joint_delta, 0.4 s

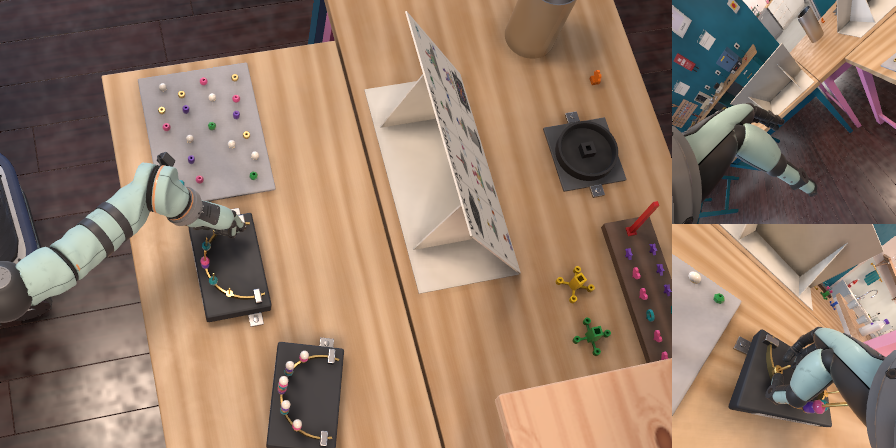R joints 61 94 -50 104 84 -75 86, 559 -449 42, 0 0 -100, 89 -46 0, 12, tips 14 22 90, 14 57 92, 5 37 62. L joints 108 75 -45 104 131 -128 98, 513 225 314, 0 0 -100, -100 0 0, 81, tips 13 10 103, 18 -89 104, 3 -90 105. Torso joints 161. Base. Camera 340 -1145 1874, 21 32 -92, 93 -34 9

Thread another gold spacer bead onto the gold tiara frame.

R563455509485538405525500t500500500i500500499m500500500 L499499500499499500499500
